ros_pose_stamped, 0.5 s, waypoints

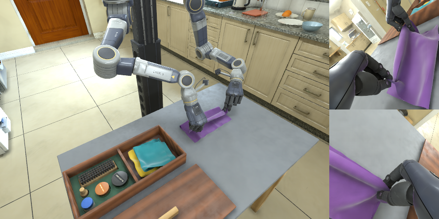R 526 -106 49, -22 -1 -98, 97 5 -22, 0, tips 15 40 126, 24 48 125, 9 51 127, -10 43 56, -22 42 51. L 515 113 49, 26 -34 -90, -55 71 -43, 0, tips 16 -44 125, 25 -53 127, 5 -45 124, -10 -43 56, -22 -42 51. Base. Camera 954 -519 654, -65 39 -65, 53 85 -3
right_pose: {position: {x: 0.5259, y: -0.1056, z: 0.0492}, orientation: {x: -0.685, y: -0.720, z: 0.079, w: 0.076}}
right_gripper: {position: 0.0000}
right_thumb: {thumb_x: 0.0152, thumb_y: 0.0403, thumb_z: 0.1257}
right_index: {index_x: 0.0243, index_y: 0.0484, index_z: 0.1251}
right_middle: {middle_x: 0.0086, middle_y: 0.0507, middle_z: 0.1268}
right_ring: {ring_x: -0.0100, ring_y: 0.0434, ring_z: 0.0559}
right_little: {little_x: -0.0219, little_y: 0.0417, little_z: 0.0511}
left_pose: {position: {x: 0.5145, y: 0.1130, z: 0.0495}, orientation: {x: -0.315, y: 0.923, z: -0.208, w: 0.070}}
left_gripper: {position: 0.0000}
left_thumb: {thumb_x: 0.0161, thumb_y: -0.0442, thumb_z: 0.1249}
left_index: {index_x: 0.0249, index_y: -0.0533, index_z: 0.1265}
left_middle: {middle_x: 0.0054, middle_y: -0.0453, middle_z: 0.1244}
left_ring: {ring_x: -0.0101, ring_y: -0.0431, ring_z: 0.0559}
left_little: {little_x: -0.0217, little_y: -0.0415, little_z: 0.0510}
base: {forward: 0.0000, left: 0.0000, turn_left: 0.000}

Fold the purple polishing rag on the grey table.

right_pose: {position: {x: 0.5295, y: -0.1068, z: 0.0457}, orientation: {x: -0.684, y: -0.720, z: 0.082, w: 0.079}}
right_thumb: {thumb_x: 0.0162, thumb_y: 0.0593, thumb_z: 0.1182}
right_index: {index_x: 0.0213, index_y: 0.0400, index_z: 0.1213}
right_middle: {middle_x: 0.0057, middle_y: 0.0402, middle_z: 0.1210}
right_ring: {ring_x: -0.0098, ring_y: 0.0437, ring_z: 0.0554}
right_little: {little_x: -0.0212, little_y: 0.0408, little_z: 0.0519}
left_pose: {position: {x: 0.5179, y: 0.1128, z: 0.0463}, orientation: {x: -0.319, y: 0.923, z: -0.206, w: 0.069}}
left_thumb: {thumb_x: 0.0165, thumb_y: -0.0588, thumb_z: 0.1193}
left_index: {index_x: 0.0220, index_y: -0.0438, index_z: 0.1231}
left_middle: {middle_x: 0.0052, middle_y: -0.0410, middle_z: 0.1221}
left_ring: {ring_x: -0.0102, ring_y: -0.0433, ring_z: 0.0557}
left_little: {little_x: -0.0213, little_y: -0.0413, little_z: 0.0514}
base: {forward: 0.0001, left: 0.0002, turn_left: 0.000}
